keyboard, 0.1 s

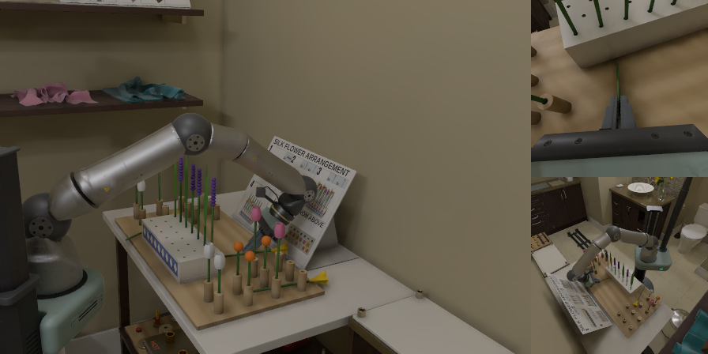R -19 633 1297, -64 75 -17, -26 0 97, 3. Camera 670, 1 31 95, 100 -4 0

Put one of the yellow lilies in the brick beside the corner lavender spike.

> d1 r14 x3
